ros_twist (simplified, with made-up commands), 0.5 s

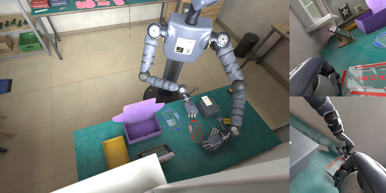R 481 169 815, 29 30 -91, 77 48 41, 0, tips 21 44 80, 18 47 124, 6 44 74, -10 41 66, -22 39 60. L 662 232 791, 11 -37 -92, -64 68 -35, 0, tips 22 -44 80, 17 -48 124, 6 -44 74, -10 -40 66, -22 -39 60. Base. Camera 1010 -158 1784, -54 -5 -84, -18 98 6

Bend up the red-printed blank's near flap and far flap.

right_twist: {linear: {x: -0.004, y: -0.005, z: -0.048}, angular: {x: 0.00, y: 0.00, z: 0.03}}
right_gripper: {position: 0.000}
right_thumb: {thumb_x: 0.000, thumb_y: 0.000, thumb_z: 0.000}
right_index: {index_x: 0.000, index_y: 0.000, index_z: 0.000}
right_middle: {middle_x: 0.000, middle_y: 0.000, middle_z: 0.000}
right_ring: {ring_x: 0.000, ring_y: 0.000, ring_z: 0.000}
right_little: {little_x: 0.000, little_y: 0.000, little_z: 0.000}
left_twist: {linear: {x: 0.000, y: 0.000, z: 0.000}, angular: {x: 0.00, y: 0.00, z: 0.00}}
left_gripper: {position: 0.000}
left_thumb: {thumb_x: 0.000, thumb_y: 0.000, thumb_z: 0.000}
left_index: {index_x: 0.000, index_y: 0.000, index_z: 0.000}
left_middle: {middle_x: 0.000, middle_y: 0.000, middle_z: 0.000}
left_ring: {ring_x: 0.000, ring_y: 0.000, ring_z: 0.000}
left_little: {little_x: 0.000, little_y: 0.000, little_z: 0.000}
cmd_vel: {linear: {x: 0.000, y: 0.000}, angular: {z: 0.000}}
